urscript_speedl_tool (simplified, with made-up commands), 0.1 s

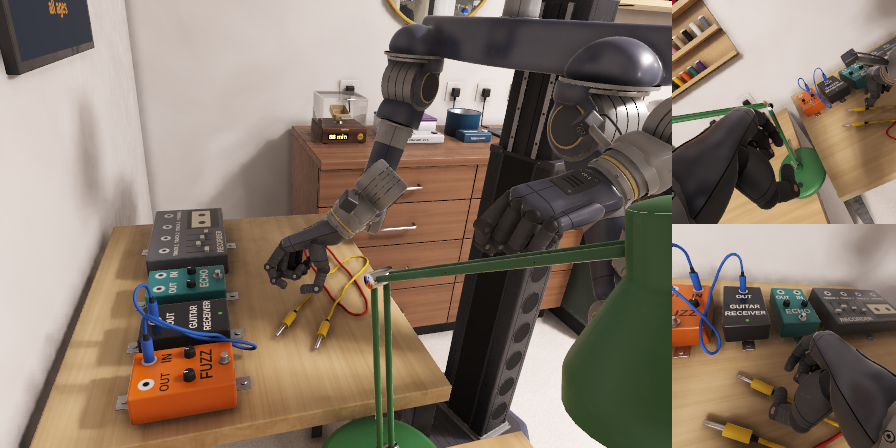R -50 430 641, -13 91 -39, -96 -1 29, 12, tips 17 28 107, 18 66 107, 6 43 75, -10 40 67, -21 39 60. L 214 253 470, -30 95 8, 93 26 27, 14, tips 17 -26 106, 17 -68 108, 6 -43 74, -10 -40 66, -21 -39 59. Base. Camera 475, 2 42 91, 100 -6 0

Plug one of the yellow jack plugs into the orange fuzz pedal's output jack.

right: speedl(in_tool([-0.009, 0.000, 0.008, 0.00, -0.03, 0.02]), a=5)
right: rq_move(223)
right: set_thumb([0.000, 0.000, 0.000])
right: set_index([0.000, 0.000, 0.000])
right: set_middle([0.000, 0.000, 0.000])
right: set_ring([0.000, 0.000, 0.000])
right: set_little([0.000, 0.000, 0.000])
left: speedl(in_tool([-0.003, 0.010, -0.004, 0.00, 0.00, 0.00]), a=5)
left: rq_move(217)
left: set_thumb([0.000, 0.000, 0.000])
left: set_index([0.000, 0.000, 0.000])
left: set_middle([0.000, 0.000, 0.000])
left: set_ring([0.000, 0.000, 0.000])
left: set_little([0.000, 0.000, 0.000])
set_base([0.000, 0.000, 0.00])
